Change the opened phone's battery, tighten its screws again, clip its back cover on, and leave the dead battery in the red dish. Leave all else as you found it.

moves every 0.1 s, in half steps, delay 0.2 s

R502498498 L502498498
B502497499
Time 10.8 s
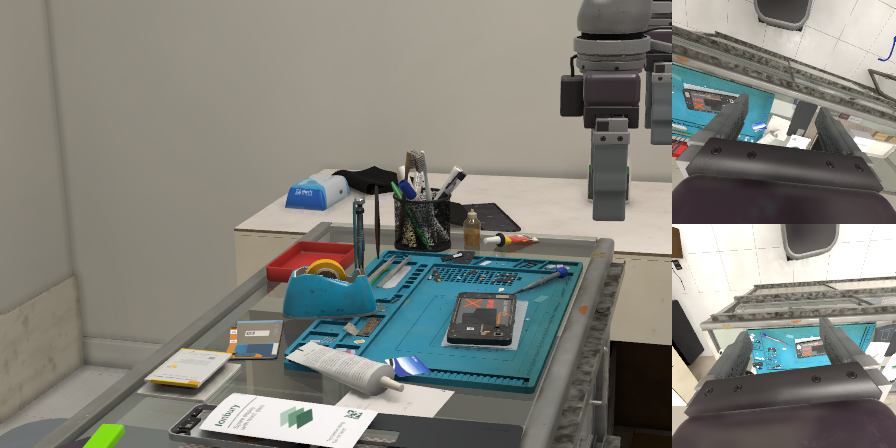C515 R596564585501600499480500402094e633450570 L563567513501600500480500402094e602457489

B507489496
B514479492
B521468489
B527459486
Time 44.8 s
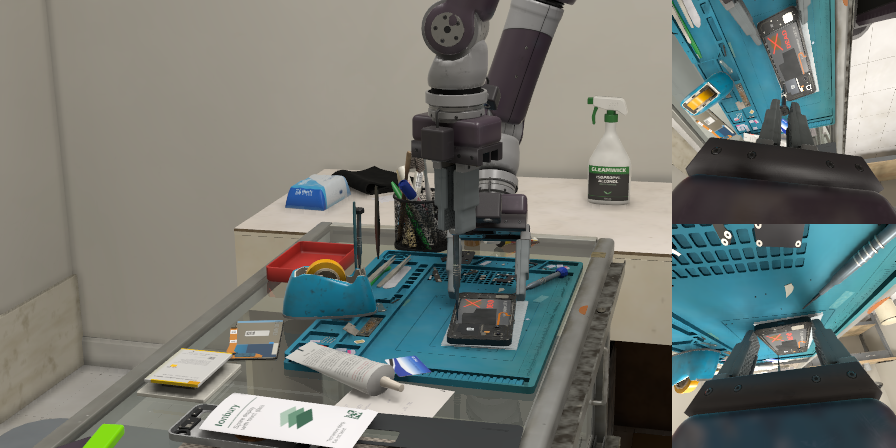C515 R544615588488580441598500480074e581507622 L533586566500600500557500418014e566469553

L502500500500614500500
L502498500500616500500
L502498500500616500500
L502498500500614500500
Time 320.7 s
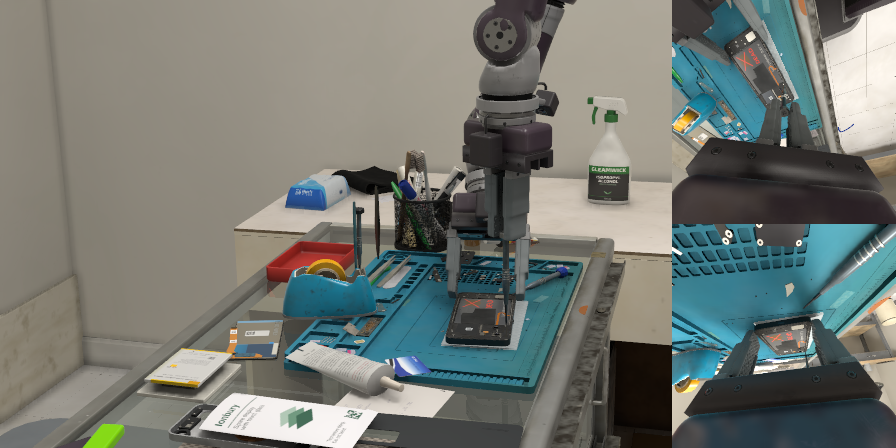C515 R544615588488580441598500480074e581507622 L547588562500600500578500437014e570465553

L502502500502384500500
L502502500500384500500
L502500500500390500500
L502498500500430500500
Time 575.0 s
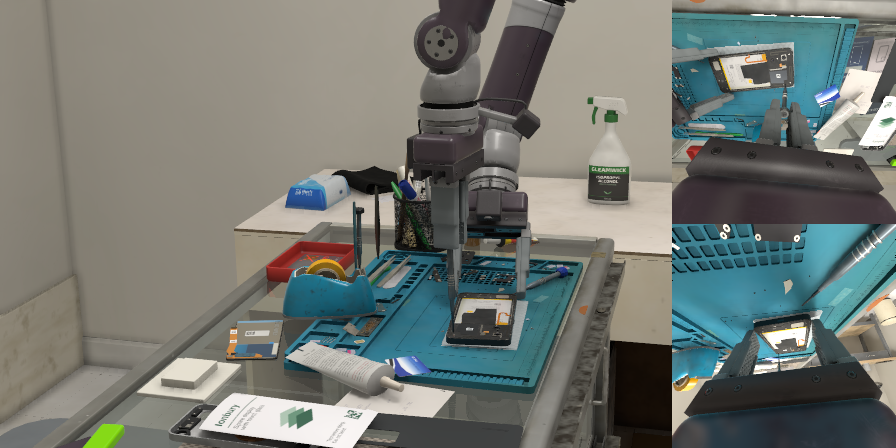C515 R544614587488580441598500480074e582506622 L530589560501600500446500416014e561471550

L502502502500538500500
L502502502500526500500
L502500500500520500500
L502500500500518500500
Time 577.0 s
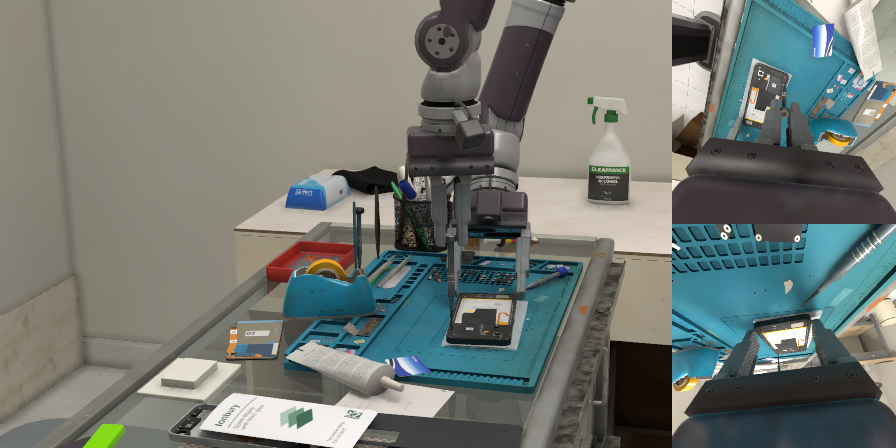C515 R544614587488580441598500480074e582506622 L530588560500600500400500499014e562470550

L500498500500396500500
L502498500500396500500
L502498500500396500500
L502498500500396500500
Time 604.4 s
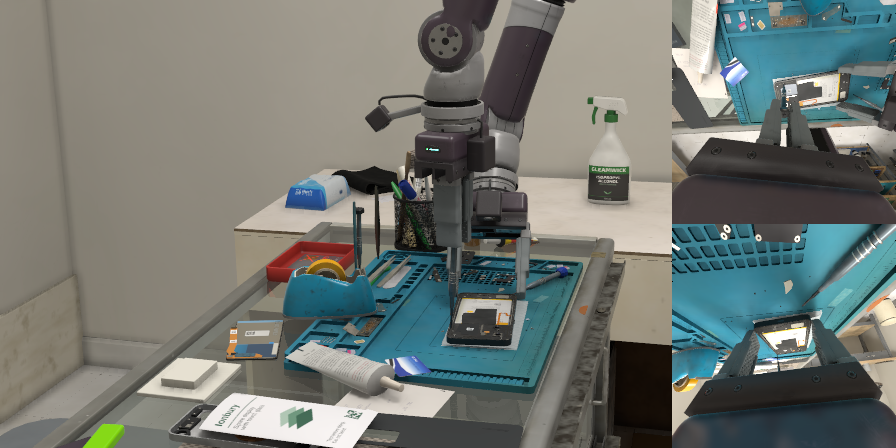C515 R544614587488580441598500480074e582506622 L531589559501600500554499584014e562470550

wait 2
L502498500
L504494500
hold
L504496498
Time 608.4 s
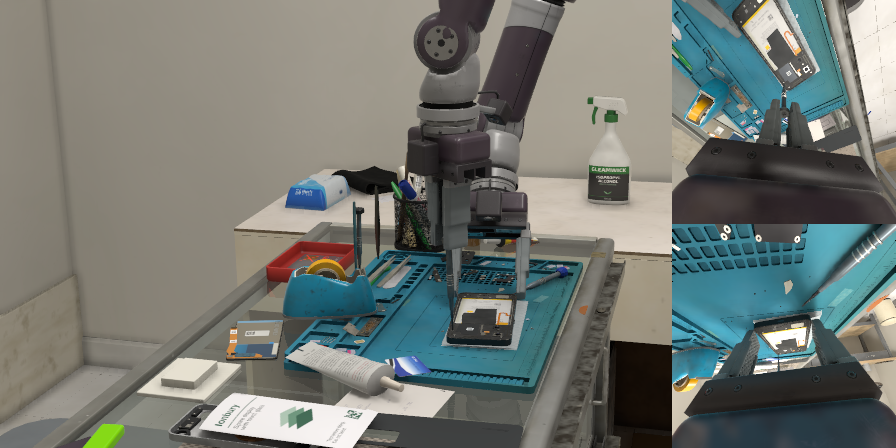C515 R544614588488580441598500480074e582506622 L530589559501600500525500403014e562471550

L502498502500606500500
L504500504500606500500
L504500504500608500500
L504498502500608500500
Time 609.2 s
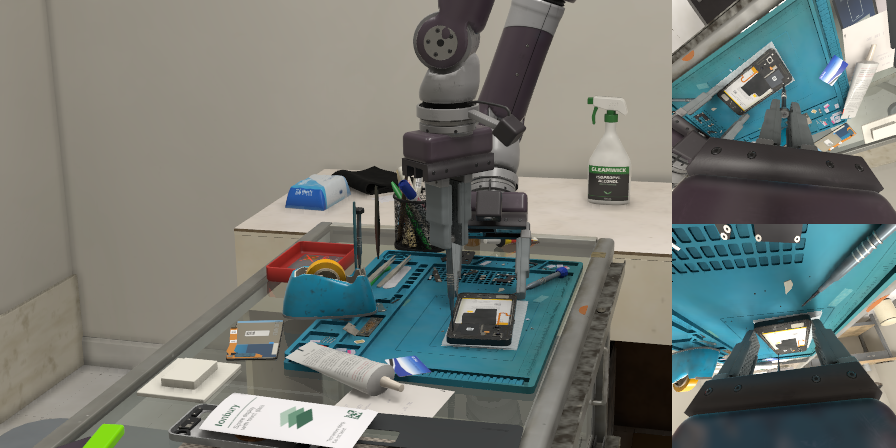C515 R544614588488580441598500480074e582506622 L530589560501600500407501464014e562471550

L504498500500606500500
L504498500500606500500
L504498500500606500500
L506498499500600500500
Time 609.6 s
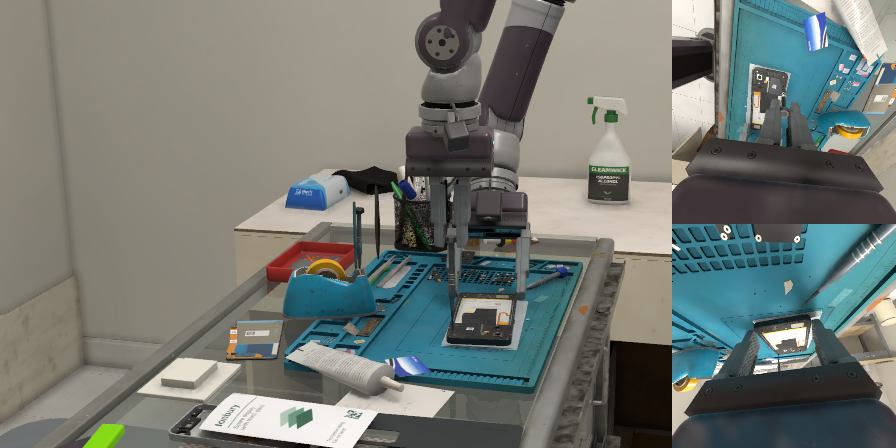C515 R544614588488580441598500480074e582506622 L530589560501600500408501538014e562471550

L504494498500562500500
L502490500500518500500
L500490500500462502500
L500494500500418502500
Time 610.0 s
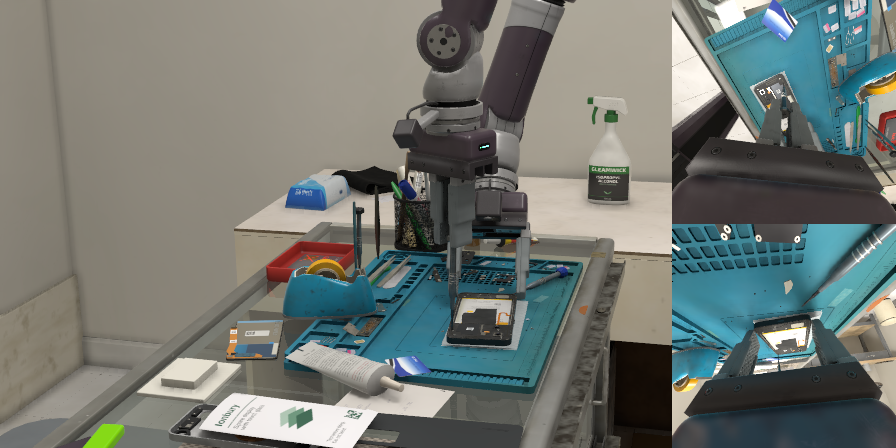C515 R544614588488580441598500480074e582506622 L531588560501600499435501576014e562470550

L500498502500398500500
L500498502500394500500
L500498500500396500500
L502498498500396500500
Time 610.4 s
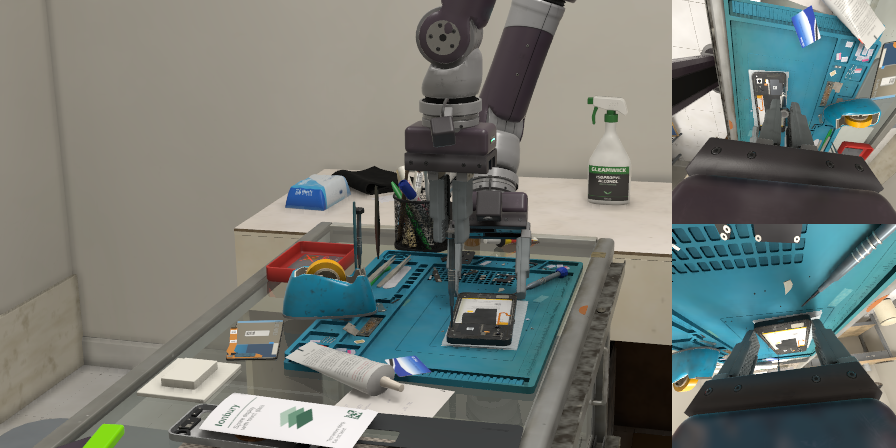C515 R544614588488580441598500480074e582506622 L530588560501600500402501519014e563470550

L502498498500394500500
L500498500500392500500
L500498500500394500500
L500500498500394500500
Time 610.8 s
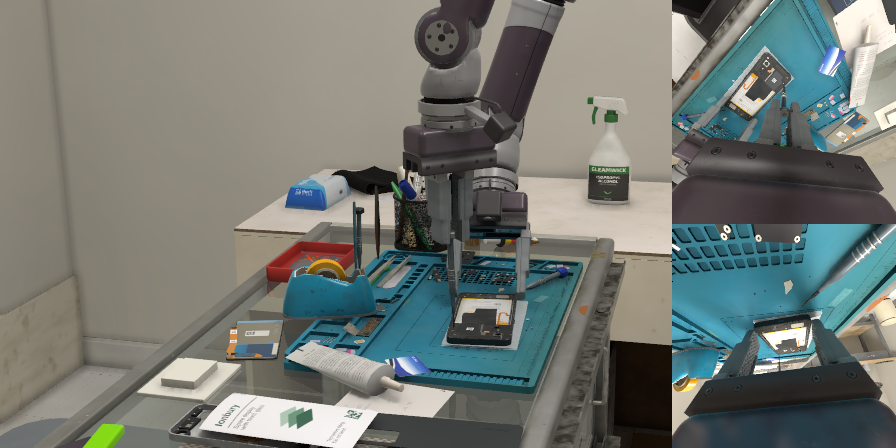C515 R544614588488580441598500480074e582506622 L530588560501600500416500446014e562470550

L502500496500394500500
L502498498500394500500
L502498498500394500500
L504498498500394500500
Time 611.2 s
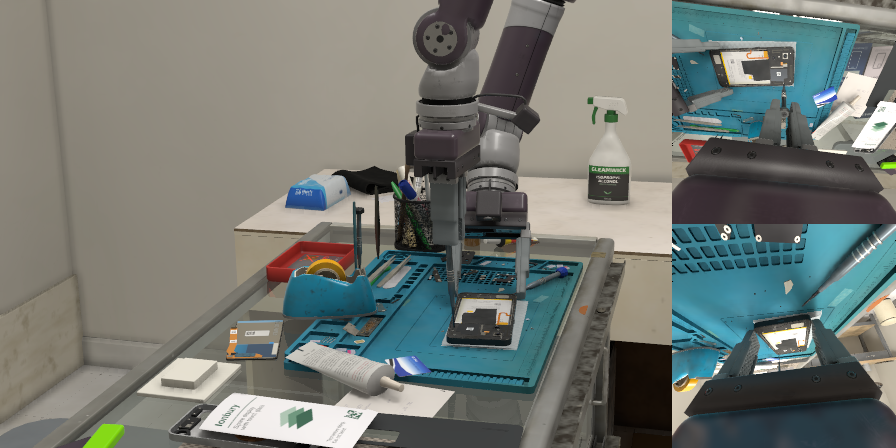C515 R544614588488580441598500480074e582506622 L530588560501600500478500403014e562470550

L504498498500394500500
L504498498500394502500
L504498498498392502500
L504498498500394500500
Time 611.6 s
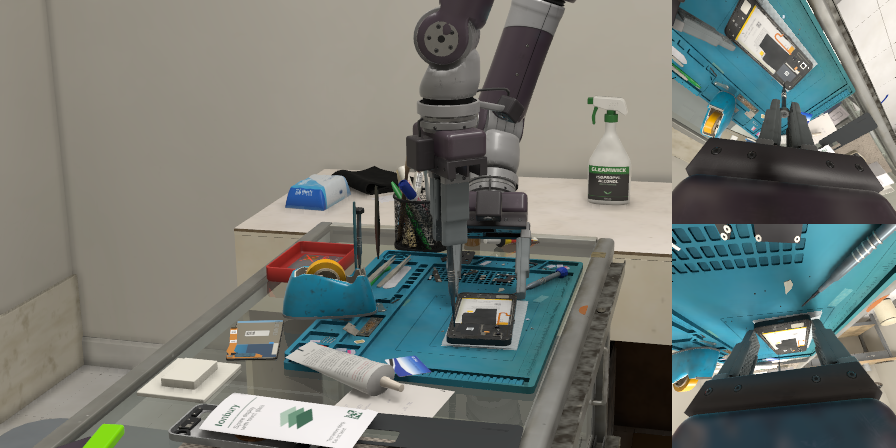C515 R544614588488580441598500480074e582506622 L530588559501600500552500414014e562470549

L504498500500394500500
L504498500500394500500
L504498500500394502500
L504498500500394502500
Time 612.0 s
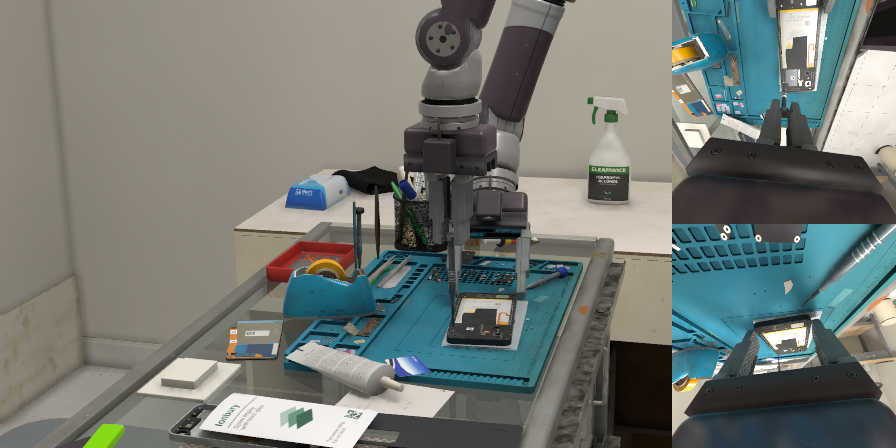C515 R544614588488580441598500480074e582506622 L530588559501600500597499475014e562470549

L504498500500394500500
L504496502500392500500
L504498502500394500500
L504498502500400502500
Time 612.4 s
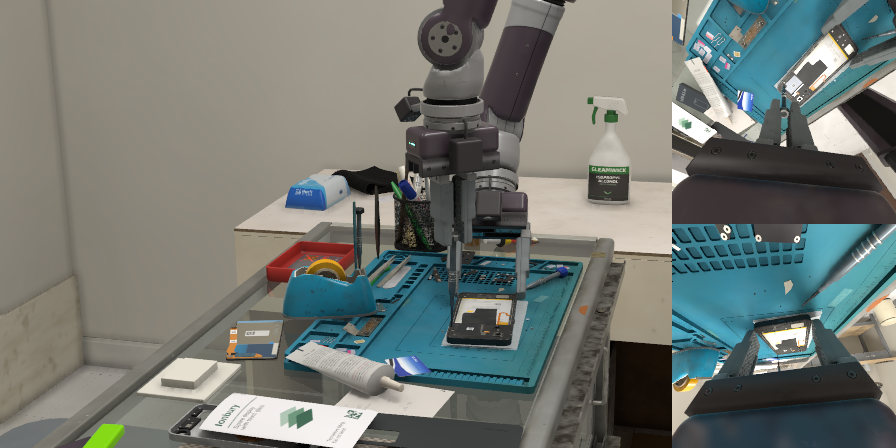C515 R544614588488580441598500480074e582506622 L531588559501600500587499550014e563470549

L504500502498438500500
L504500502498476500500
L502500500500496500500
hold
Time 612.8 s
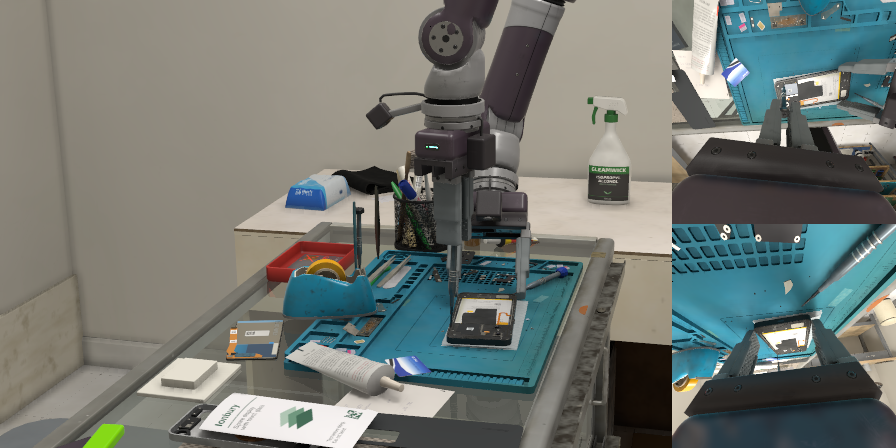C515 R544614588488580441598500480074e582506622 L531588560501600499554500584014e563470550

hold
hold
L504500500
L506502501
L506502501
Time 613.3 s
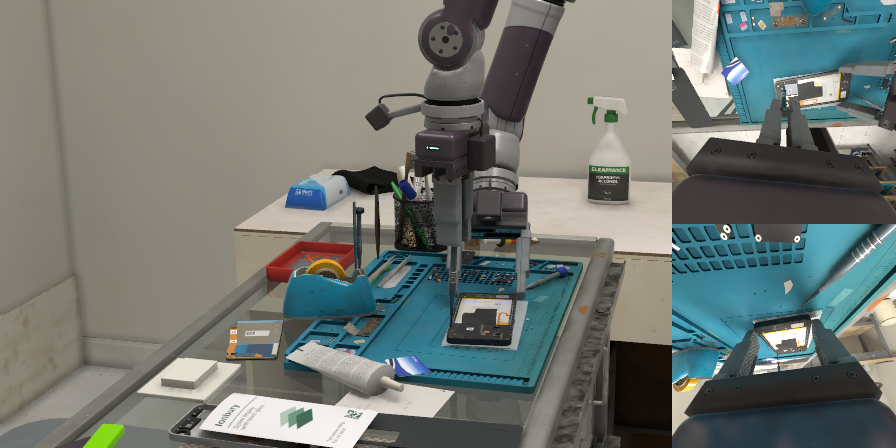C515 R544614588488580441598500480074e582506622 L531588559501600500554500584014e563470550

L504502500500498500500
hold
hold
hold
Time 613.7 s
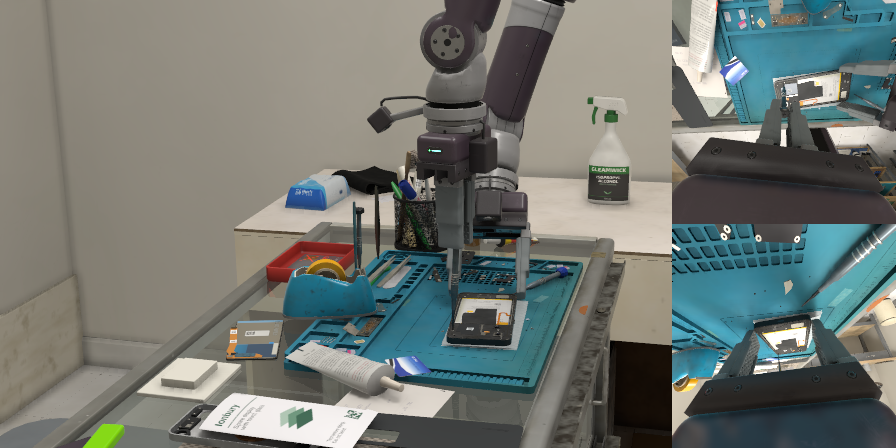C515 R544614588488580441598500480074e582506622 L532589559501600500554500584014e562470550

L502502500
L502504500500508500500
L502504498500544500500
L500504496500582500500
L500504496500602500500
L498502498500606500500
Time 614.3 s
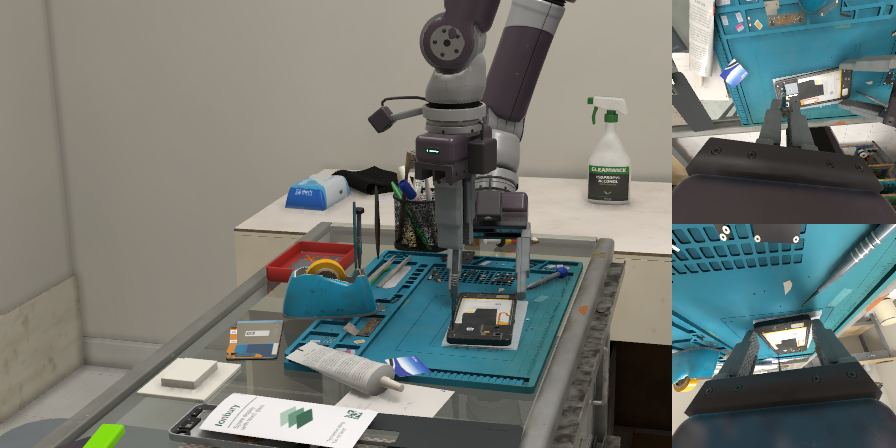C515 R544614588488580441598500480074e582506622 L531589559501600500570500572014e562470550

L498502498500608500500
L498502498500608500500
L498502500500606500500
L498502502500606500500
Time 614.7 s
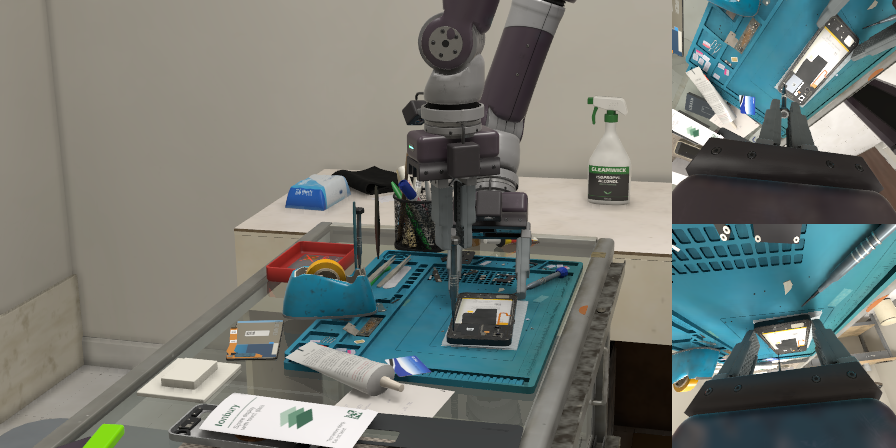C515 R544614588488580441598500480074e582506622 L531589559500600500600500503014e562471549

L498502502500606500500
L498502502500606500500
L500502502500606500500
L502502504500606500500
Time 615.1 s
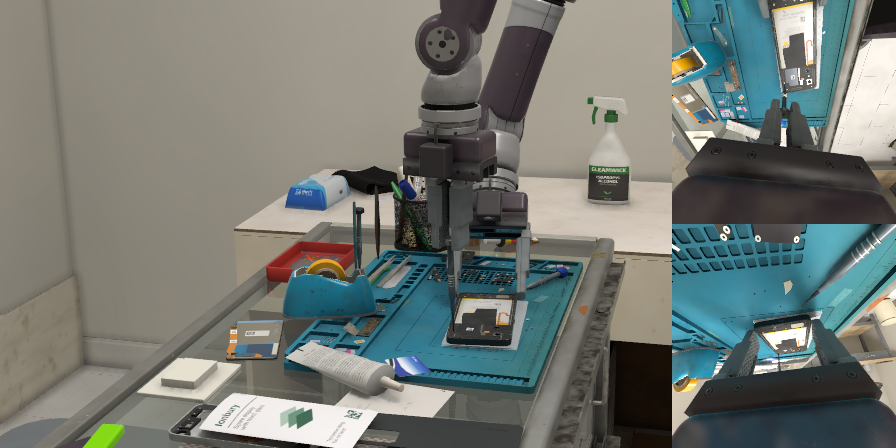C515 R544614588488580441598500480074e582506622 L530589559500600500574499432014e561471550

L502502504500606500500
L502502504500608500500
L502502502500608500500
L504502502500606500500
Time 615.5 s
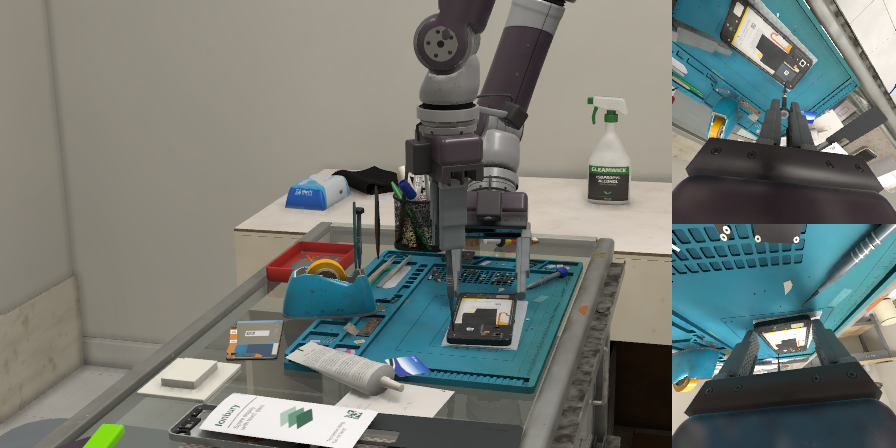C515 R544614588488580441598500480074e582506622 L530589560500600500506500400014e561471550

L504502502500606500500
L504502502500606500500
L504502502500606500500
L506502503500606500500
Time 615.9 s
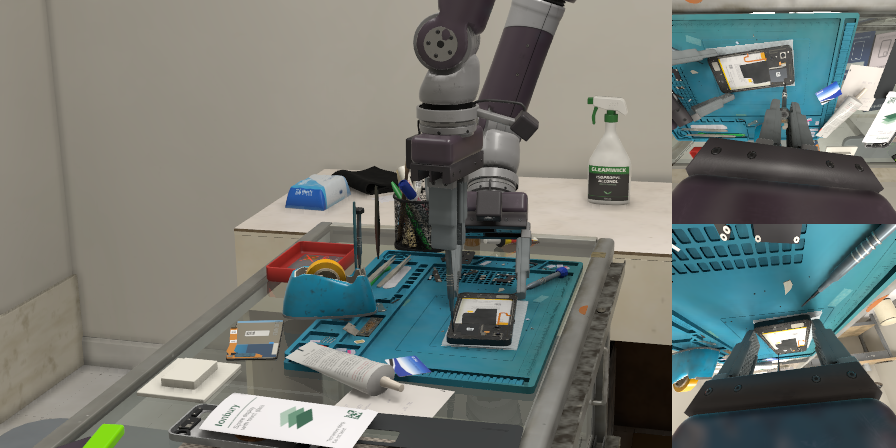C515 R544614588488580441598500480074e582506622 L530589560500600500434500425014e561471550

L506502501500608500500
L506500501500606500500
L504500498500606500500
L504502500500606500500
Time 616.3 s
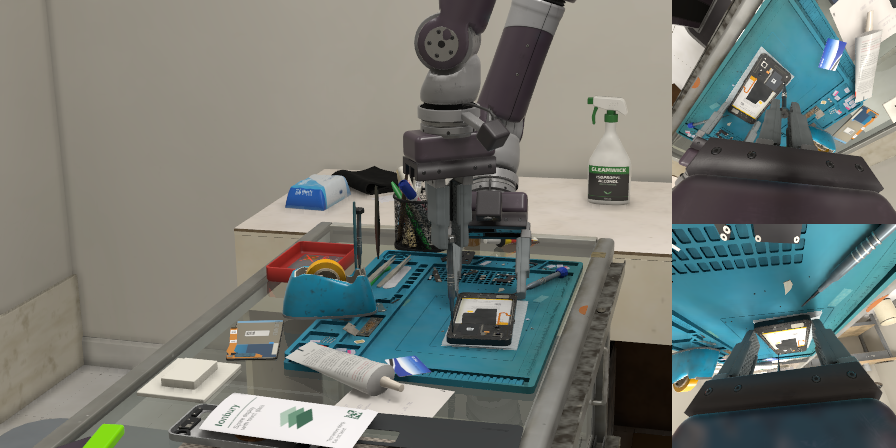C515 R544614588488580441598500480074e582506622 L530589561501600500400501492014e562471550

L504500500500606500500
L504500500500600502500
L504494498500564502500
L502488500500520500500
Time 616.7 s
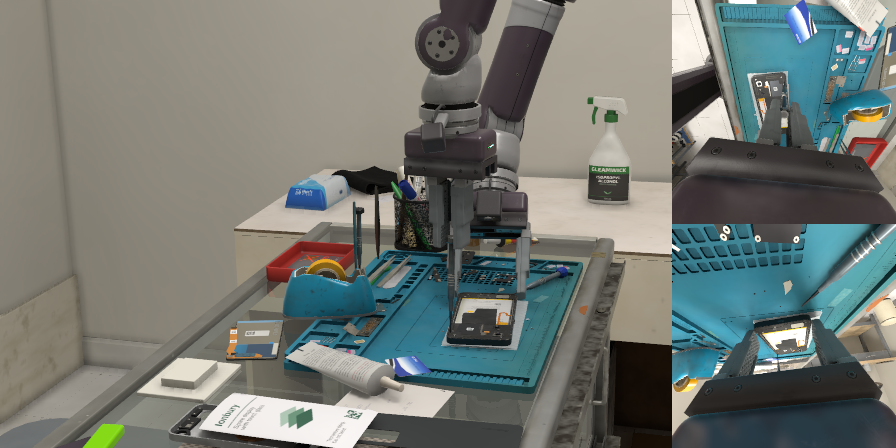C515 R544614588488580441598500480074e582506622 L531589561501600499422501563014e562471551

L500488500500462500500
L500494500500418500500
L500498500500396500500
L500498502500394500500
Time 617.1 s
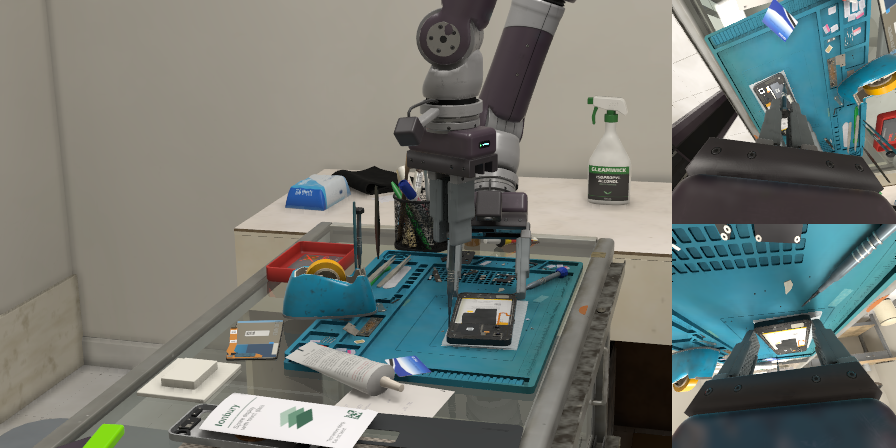C515 R544614588488580441598500480074e582506622 L531588560501600499422501563014e563470550

L500498502500396500500
L500498500500394500500
L500498498500394500500
L502498498500394500500
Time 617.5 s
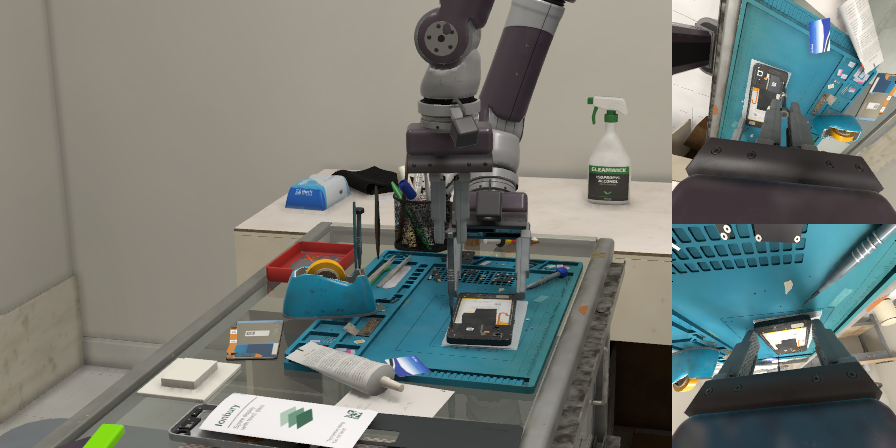C515 R544614588488580441598500480074e582506622 L530588561501600500402501482014e562470550

L502498498500392500500
L502498498498394500500
L500498498498394500500
L502498498500394502500
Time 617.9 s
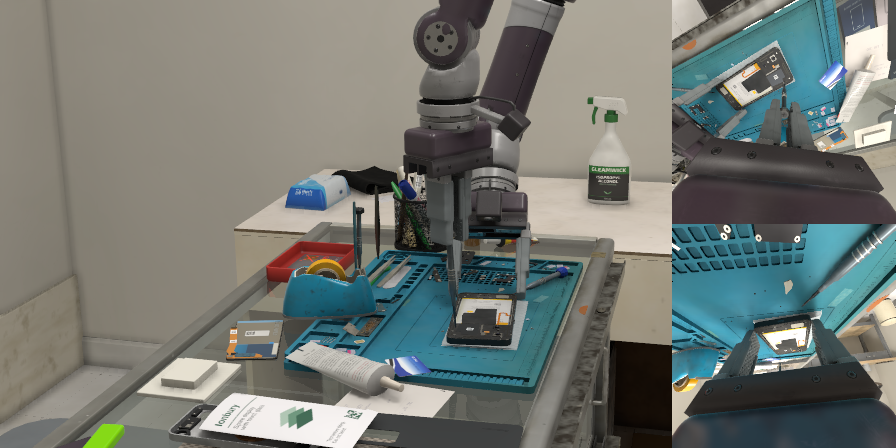C515 R544614588488580441598500480074e582506622 L530588560501600500435501424014e562470550

L502498498500392502500
L504498498500394500500
L502498498500394500500
L502500498500394500500
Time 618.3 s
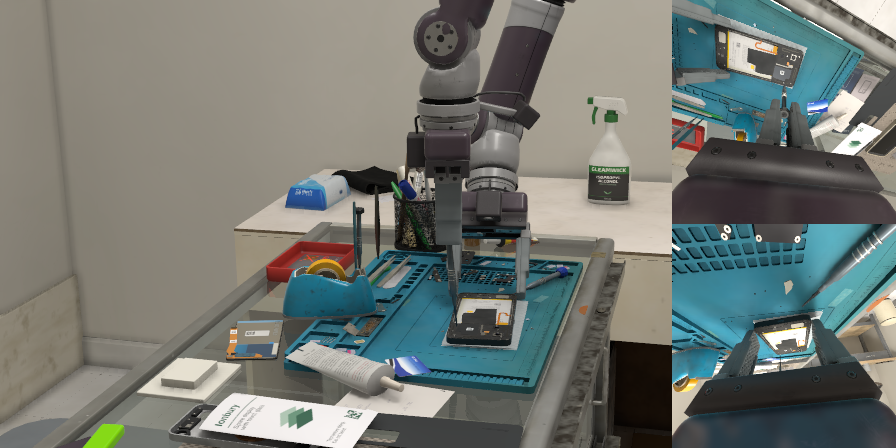C515 R544614588488580441598500480074e582506622 L530588560501600500507500400014e562470550

L504500498500394502500
L506498499500394502500
L506496501500394500500
L504498500500394500500
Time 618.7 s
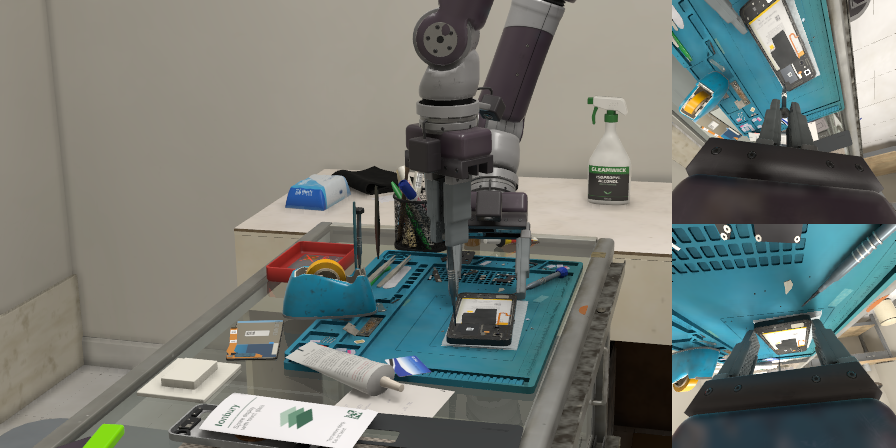C515 R544614588488580441598500480074e582506622 L530588559501600500574499433014e562470550

L504498500500394500500
L504498500500394502500
L504498500500394502500
L504498502500392500500
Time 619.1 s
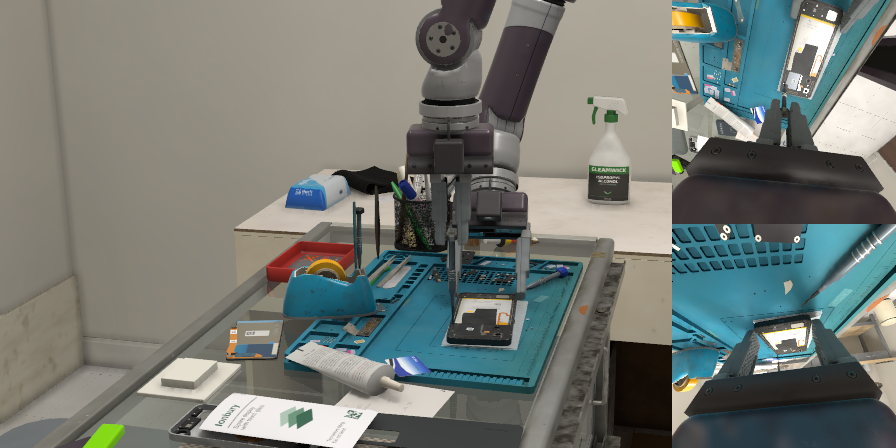C515 R544614588488580441598500480074e582506622 L531588559501600500600499503014e563470549

L504498502500394500500
L504498502500400500500
L504498502498436502500
L502500500498476500500
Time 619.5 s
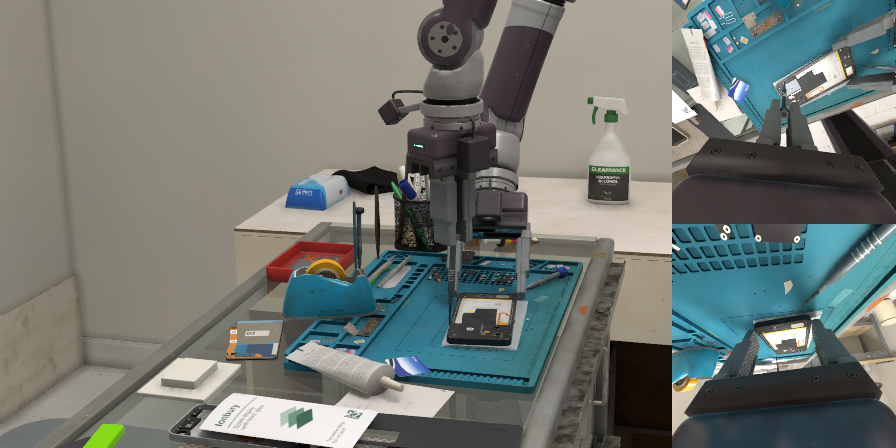C515 R544614588488580441598500480074e582506622 L531588559501600500570499572014e563470550

L502500500500496500500
hold
hold
L506500499
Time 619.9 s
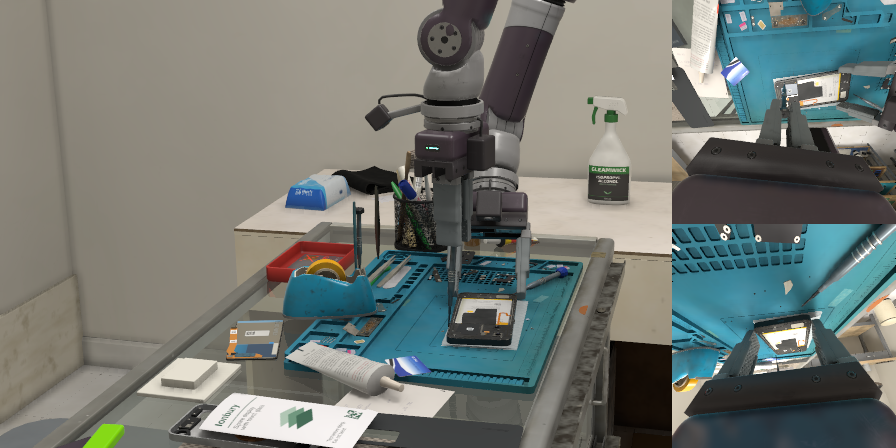C515 R544614588488580441598500480074e582506622 L531588560501600500554500584014e563470550

L511502495
L511502495
L506502499
L504504500
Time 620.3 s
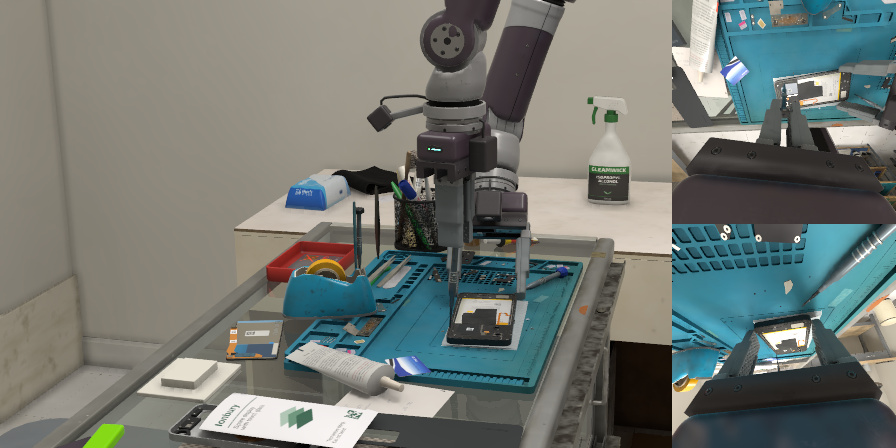C515 R544614588488580441598500480074e582506622 L532589559501600500554500584014e563470549

L502504500
hold
hold
hold
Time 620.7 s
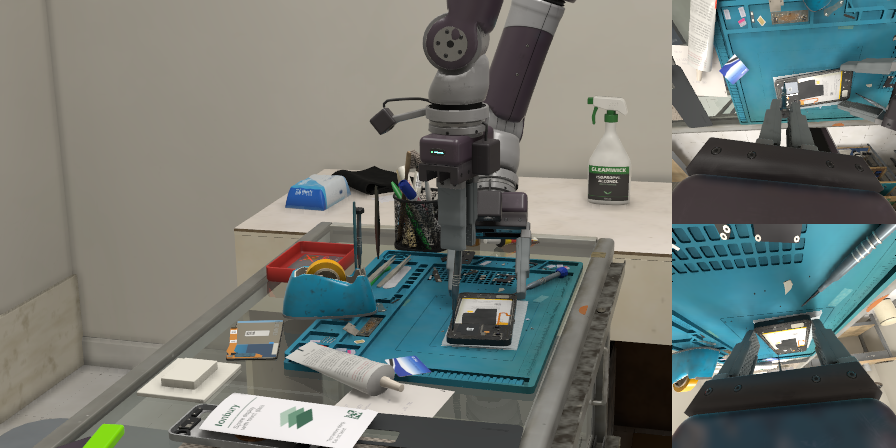C515 R544614588488580441598500480074e582506622 L532589559501600500554500584014e562470549

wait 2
L500500502
hold
L498502504
L498502504
L498502504
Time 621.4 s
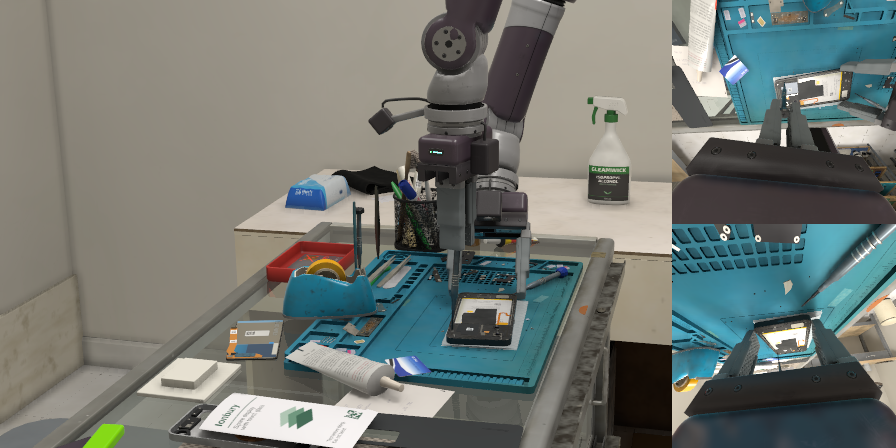C515 R544614588488580441598500480074e582506622 L532589559501600500554500584014e562470550

L498500502
L498502502
L498502502
L500502502
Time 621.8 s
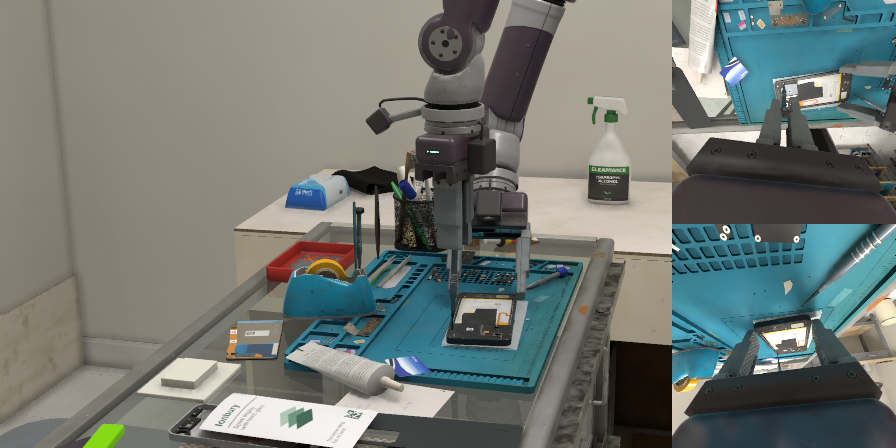C515 R544614588488580441598500480074e582506622 L531589560501600500554500584014e562471550

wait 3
L502498500
L502496500
hold
L502496500
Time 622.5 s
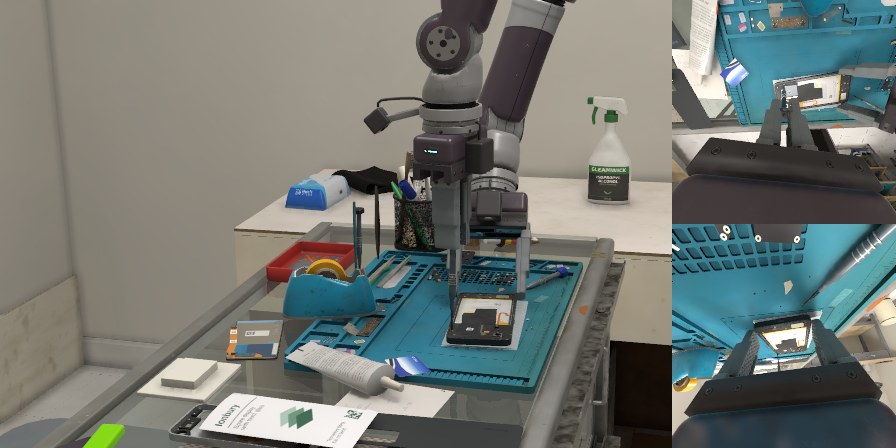C515 R544614588488580441598500480074e582506622 L531589560501600500554500584014e562471550

hold
L502496500
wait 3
L504498500
L506500499
L504502498
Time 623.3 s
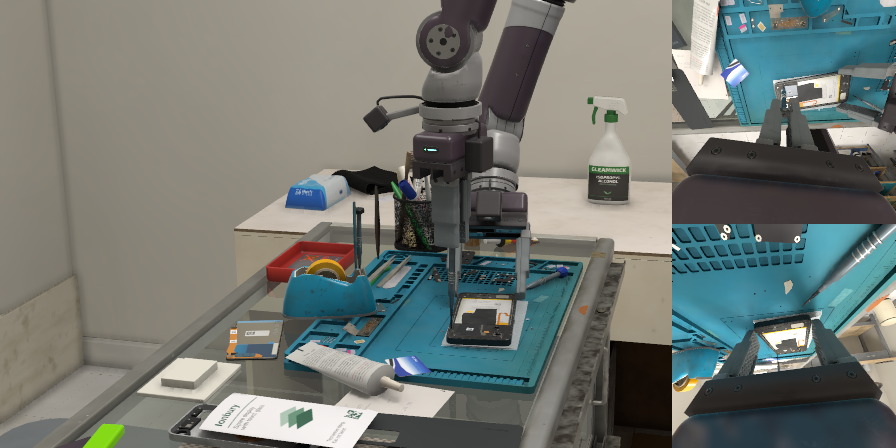C515 R544614588488580441598500480074e582506622 L531589560501600500554500584014e562470550

L502502500
hold
hold
L504496500
L504494500
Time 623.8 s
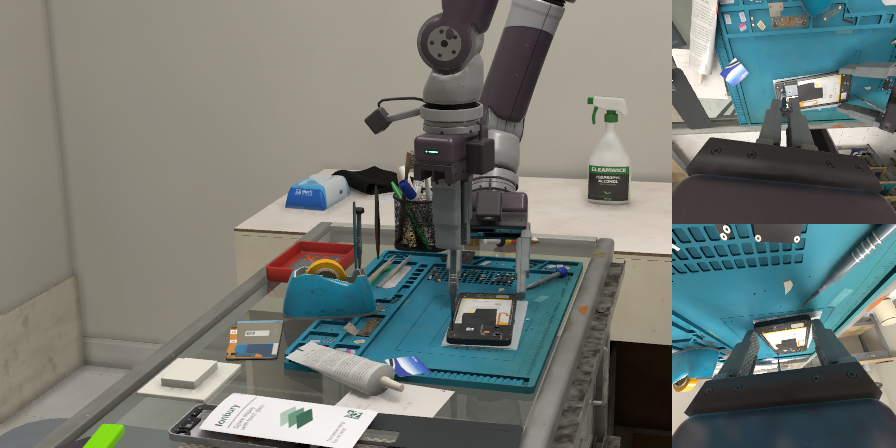C515 R544614588488580441598500480074e582506622 L531589560501600500554500584014e562471550

hold
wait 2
L502500500
L502502500
L502502500
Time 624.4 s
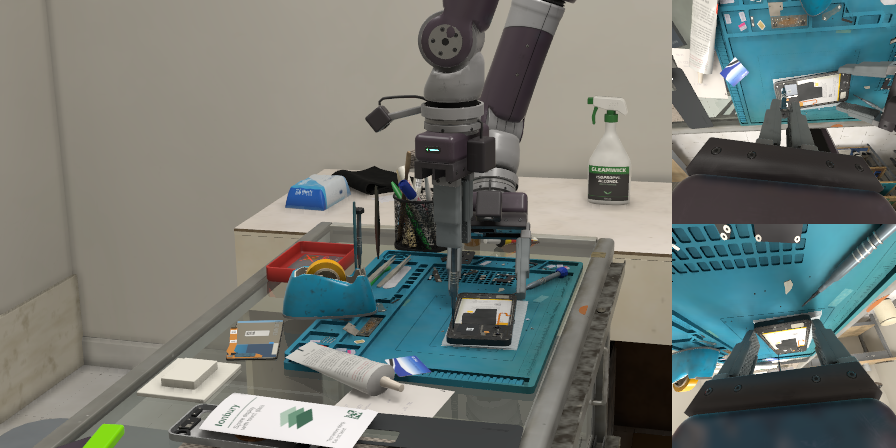C515 R544614587488580441598500480074e582506622 L531589560501600500554500584014e562470550

hold
hold
L502502500
L502504498
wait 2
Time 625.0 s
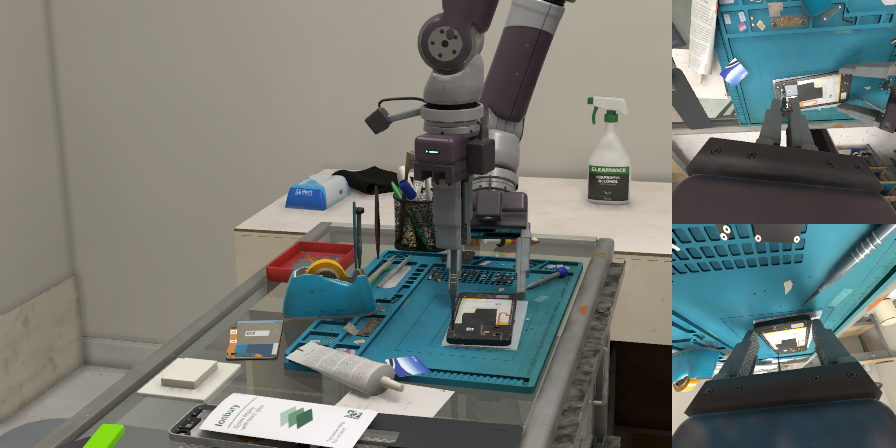C515 R544614588488580441598500480074e582506622 L531589560501600500554500584014e562471550

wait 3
L504504500500514500500
L502502500500530500500
L502502498500538500500
L502504498500536500500
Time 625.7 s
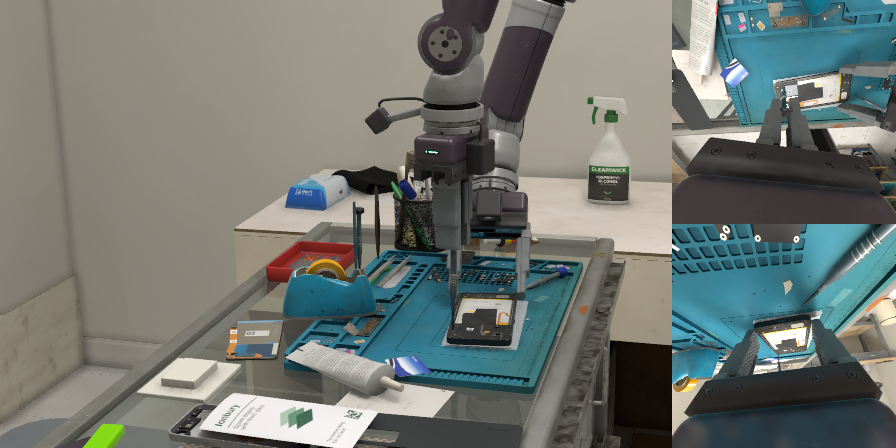C515 R544614588488580441598500480074e582506622 L531589560501600500560500580014e562471550

L502498500500496500500
hold
hold
hold
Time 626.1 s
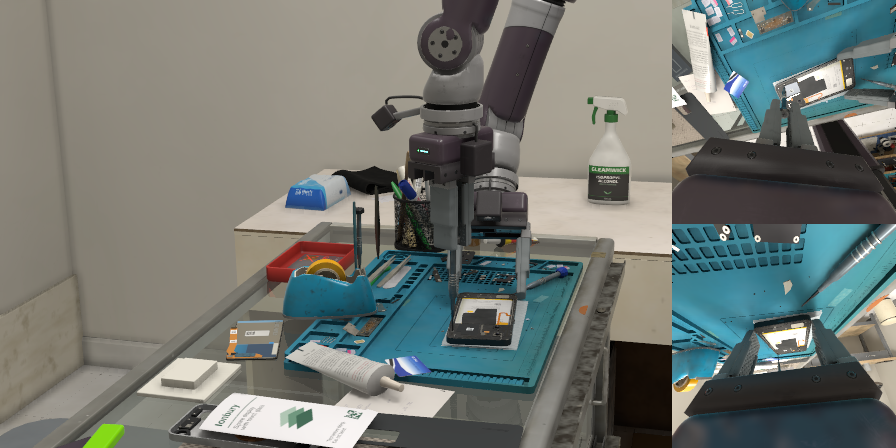C515 R544614588488580441598500480074e582506622 L531589560501600500567499575014e562471550

hold
L502492500
L502486500500498500500
L502484498500494500500
L502488496500490500500
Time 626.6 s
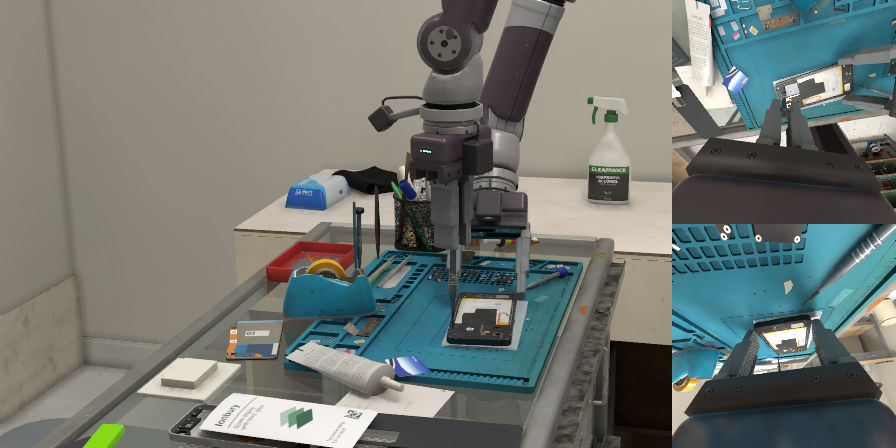C515 R544614588488580441598500480074e582506622 L531588560501600500566499575014e563470550

L503492492500486500500
L503496488500486500500
L503498488500486500500
L503498488498486500500
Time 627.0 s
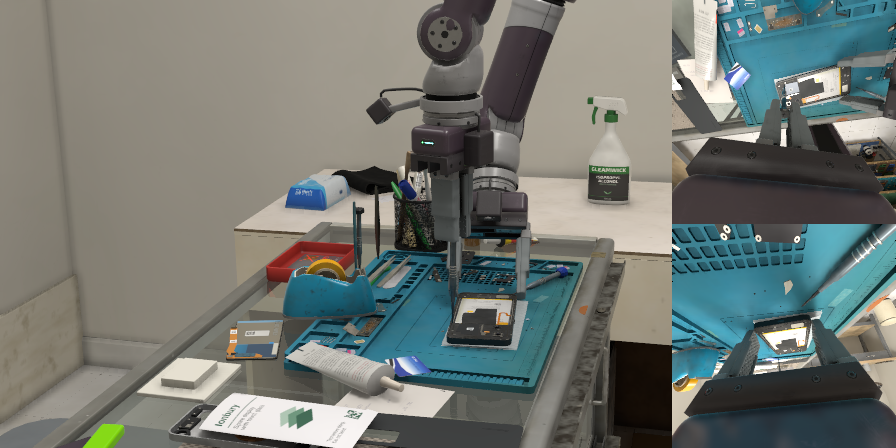C515 R544614588488580441598500480074e582506622 L531586558501600500560499580014e563469548

L503500490498486500500
L503502494500488500500
L502502498
L502502500
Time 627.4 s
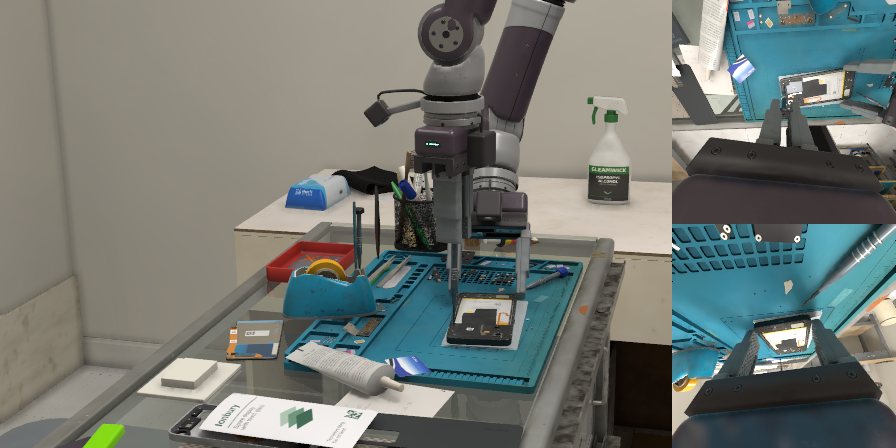C515 R544614588488580441598500480074e582506622 L531587556501600500552500586014e563469547

L502502500500498502500
hold
L502498500500500500500
hold
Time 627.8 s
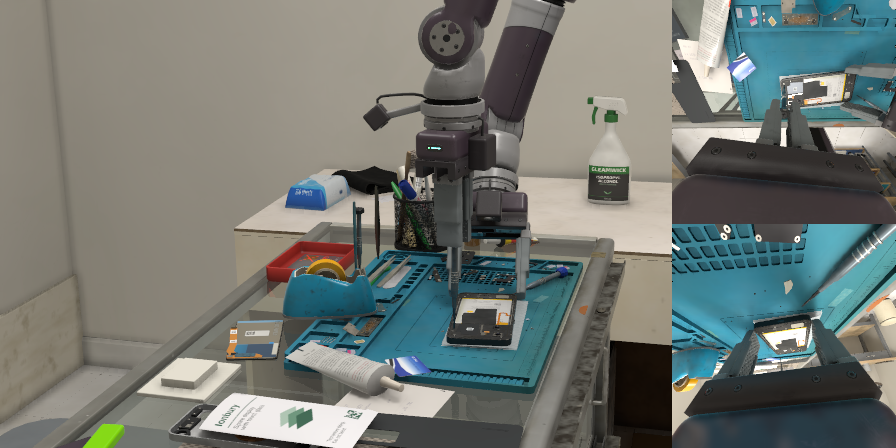C515 R544614588488580441598500480074e582506622 L531588556500600500549500587014e563469547

hold
L502502498
L504504498
hold
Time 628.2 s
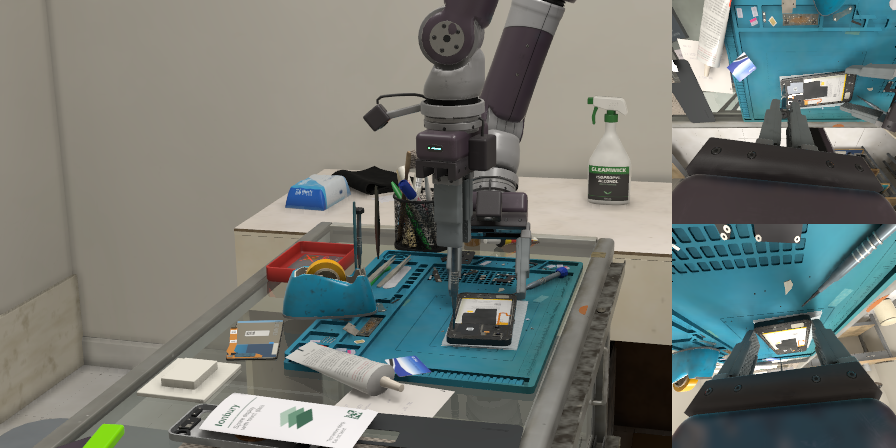C515 R544614588488580441598500480074e582506622 L531588556501600500550500587014e563469547

L504502500
L502504500
L502504500
hold
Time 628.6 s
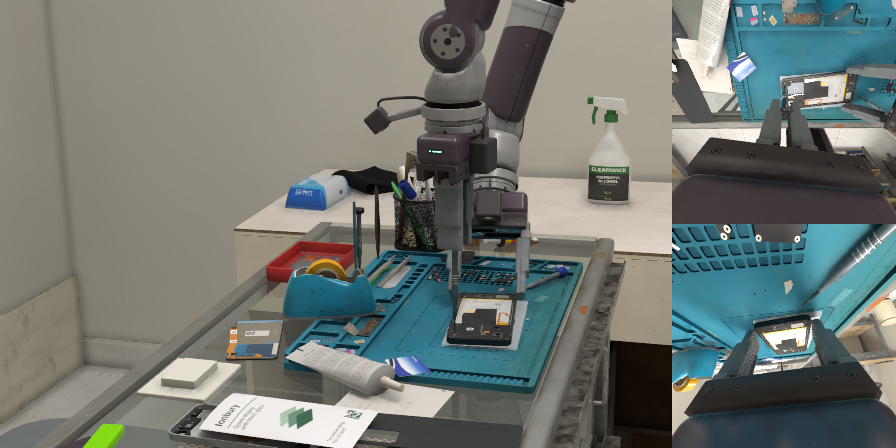C515 R544614588488580441598500480074e582506622 L531589556501600500550500587014e562470547

hold
hold
L502502500500508500500
L502502500500546500500
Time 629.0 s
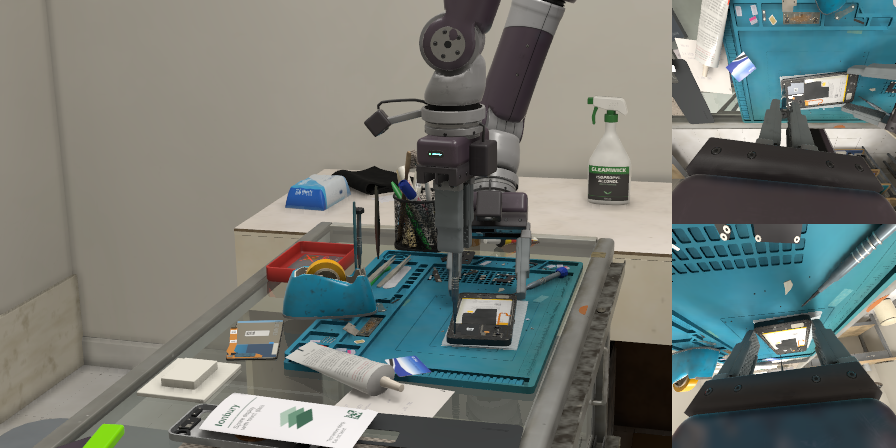C515 R544614588488580441598500480074e582506622 L531589556501600500550500587014e562470547

L502502500500588500500
L500502500500610500500
L500502500500616500500
L500502500502616500500
